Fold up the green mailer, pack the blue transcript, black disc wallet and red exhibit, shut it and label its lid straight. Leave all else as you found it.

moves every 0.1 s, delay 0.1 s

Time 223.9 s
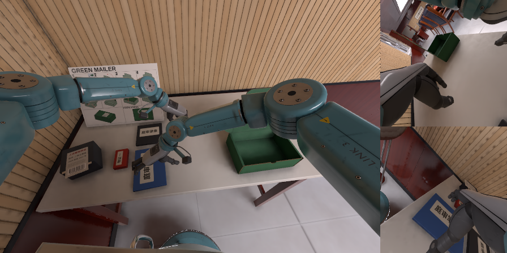C549 R468631311500600499403500477096t515468611i521625611m504625612e552548302 L487618359502599517400500509015t515474625i516432626m506457575e419545306 E503549

B511531489
B509524491
B506516494
B502507498
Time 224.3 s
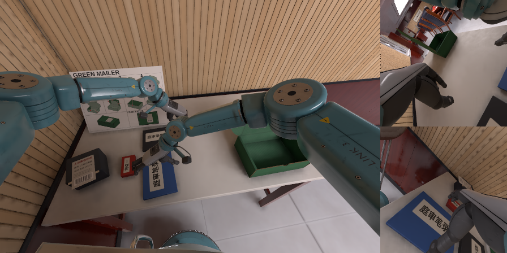C549 R468631311500600499403500477096t515468611i521625611m504625612e550548303 L487618359502599517400501509015t515474625i516432626m506457575e417545308 E503549

hold
hold
hold
hold
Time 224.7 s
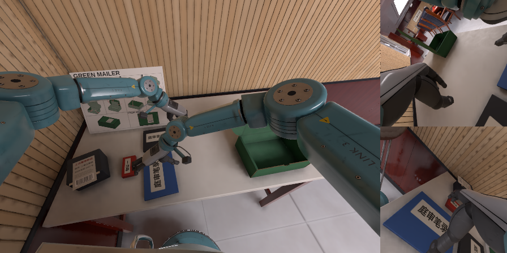C549 R467631311500600500403500477096t515468611i521625611m504625612e550548303 L487618359502599517400500509015t515474625i516432626m506457575e417545308 E503549

hold
hold
R500511500e500512499
R499522501e501524496
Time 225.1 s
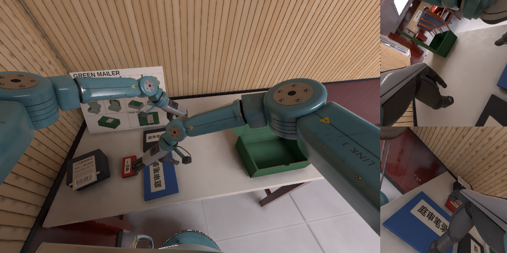C549 R467632311500600500403500477096t515468611i521625611m504625612e550550303 L487618359502599517400500509015t515474625i516432626m506457575e417545308 E503549

R499527500e501530494
R500526500e500528493
R500522500e501525493
R500516500t500501502i500498502m500498502e501520494
